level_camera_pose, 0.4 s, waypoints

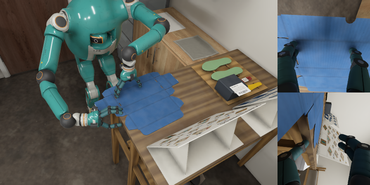R -39 823 566, 99 4 12, 2 -99 16, 75, tips 0 -47 145, 12 45 147, -12 45 147. L 0 839 767, 3 100 -6, 86 1 51, 126, tips 0 75 146, 12 -74 147, -12 -74 147. Base. Camera 1716, 5 74 67, 100 -7 0
R490706392599504512502401516075t500500500i500500500m500500500 L500710442503600494586501551126t500500500i500500500m500500500 B500500500

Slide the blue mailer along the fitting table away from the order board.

R490706391599504512502401516075 L499711442503600494586501551117t500496502i500501500
